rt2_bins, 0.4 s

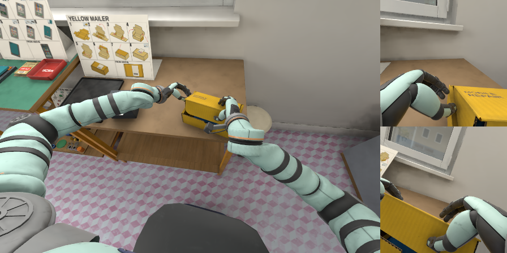R 522 21 829, 39 44 -81, 92 -17 35, 42, tips 14 10 104, 18 66 106, 4 65 105. L 600 159 787, 14 -74 -66, -98 -19 0, 21, tips 15 -23 104, 18 -57 105, 4 -56 105. Base. Head 14 45. Camera 197 21 1244, 49 17 -85, 24 -97 -6

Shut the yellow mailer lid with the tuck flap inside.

0 128 128 126 128 126 128 168 128 130 129 128 128 128 127 128 129 128 128 128 128 128 128 172 127 129 128 128 128 128 128 128 128 128 128 128 128 128
